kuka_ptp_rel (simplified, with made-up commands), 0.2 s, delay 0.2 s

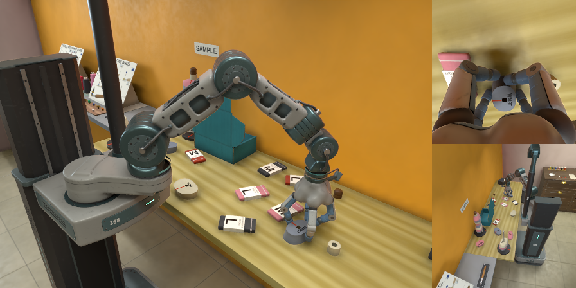R joints -35 -10 46 90 0 44 105, 510 399 20, 0 0 -100, 49 -87 0, 53, tips 0 -23 150, 13 0 145, 0 49 157, -48 0 157. Torso joints 576. Base. Camera 795 -310 634, -60 66 -44, 74 67 -1

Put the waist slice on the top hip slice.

PTP_REL {A1 -0.03, A2 -0.01, A3 -1.99, A4 0.28, A5 0.00, A6 1.70, A7 0.04}
GRIP(52.8)
SET_thumb({thumb_x 0.0, thumb_y -14.4, thumb_z 6.1})
SET_index({index_x 25.4, index_y 0.0, index_z 9.8})
SET_middle({middle_x 0.0, middle_y 27.4, middle_z 14.5})
SET_ring({ring_x -27.5, ring_y 0.0, ring_z 14.5})
